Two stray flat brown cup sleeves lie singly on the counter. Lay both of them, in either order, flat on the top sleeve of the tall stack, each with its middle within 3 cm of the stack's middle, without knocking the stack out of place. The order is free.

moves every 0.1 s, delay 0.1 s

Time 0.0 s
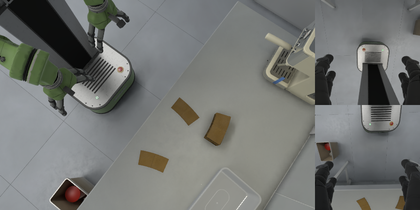C579 R426678293500600500561500580126t518426647i518574647m482574647r482426647e364643329 L454678349500600500439500420126t518574647i518426647m482426647r482574647e423642414

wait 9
R501499499500500499500 L501500501
R510495489499498496500t500506500i500494500m500494500r500506500 L506500503500497500500
R521490478497495492500t500512500i500489500m500489500r500511500 L512499506500494500500
R528485471495493489500i500489500m500489500r500511500 L518500509500491500500
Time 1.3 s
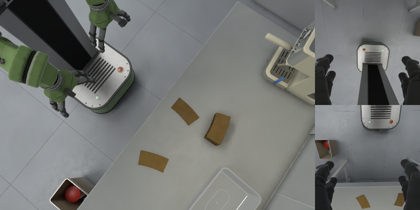C579 R431676289506600499558498582120t518432647i518568647m482568647r482432647e368645327 L457678351500600500443500418126t518574647i518426647m482426647r482574647e423642414

R530483469494493486500t500509499i500489499m500489499r500511499 L522500512500488500500
R528482469493492485500t500506500i500489500m500489500r500511500 L524500515500487500500
R526482471493492485500t500506500i500489500m500489500r500511500e513509487 L525500518500486499500
R525482473492492485500t500506500i500488500m500488500r500512500 L524500520500486499500
